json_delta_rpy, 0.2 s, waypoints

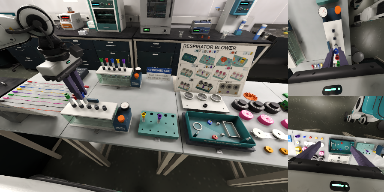R 320 -380 367, 0 0 -100, 0 100 0, 128. L 415 329 207, 0 1 -100, -100 -2 0, 20. Base. Head 9 46. Camera 150 13 516, 69 11 -71, 16 -99 0

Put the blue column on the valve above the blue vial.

{"right": {"position": {"x": -0.2, "y": -0.2, "z": 0.1}}, "left": {"position": {"x": 0.2, "y": -1.0, "z": -6.0}, "grip": 0.12}, "head": {"pan": 0.1, "tilt": 0.0}}
